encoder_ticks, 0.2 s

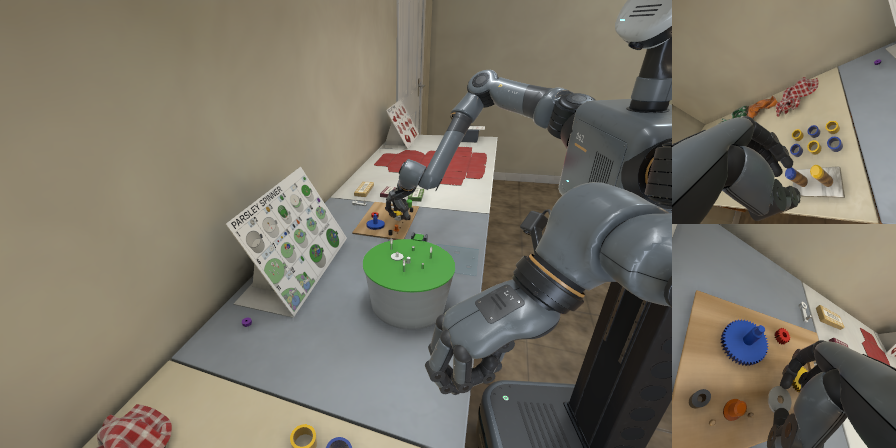R joints 88 75 -124 110 58 -64 118, 532 -380 33, -21 0 -98, 57 -81 -12, 13, tips 18 25 108, 26 65 109, 6 44 66, -13 42 59. L joints 97 125 -101 100 -80 52 -173, 475 519 289, -1 -1 -100, -97 -25 1, 23, tips 16 -27 124, 25 -67 125, 6 -67 125, -13 -40 66. Torso joints 693. Base. Camera 565 835 662, 15 -87 -47, -99 -13 -7
3053,2899,642,3303,2707,1321,3393,13,18,25,108,26,65,109,6,44,66,-13,42,59,3147,3476,902,3186,1142,2641,85,23,16,-27,124,25,-67,125,6,-67,125,-13,-40,66,693,0,0,2048

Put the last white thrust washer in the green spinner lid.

3069,2904,655,3361,2671,1301,3396,10,18,27,107,26,61,108,6,44,67,-13,41,61,3147,3476,902,3186,1143,2641,84,23,17,-27,124,25,-67,125,6,-67,125,-13,-41,66,693,0,0,2048
